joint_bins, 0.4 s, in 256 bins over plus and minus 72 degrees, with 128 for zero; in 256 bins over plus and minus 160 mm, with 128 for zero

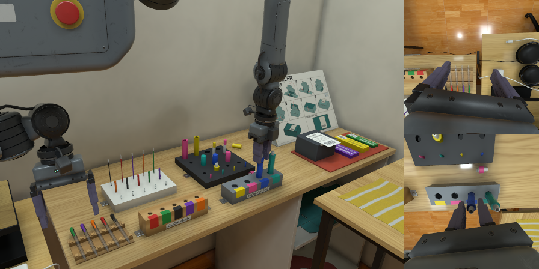R joints -40 106 -43 102 -6 1 -96, 140 -607 120, 1 0 -100, 30 -95 0, 29. L joints -25 20 -68 127 -10 -101 76, -11 -13 170, -24 -6 -97, 4 100 -7, 94. Torso joints 585. Base. Camera -661 -22 624, 83 -38 -40, -41 -91 2

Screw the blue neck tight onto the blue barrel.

119 132 133 129 133 128 88 31 128 128 128 128 128 128 128 255 127 128 128 128
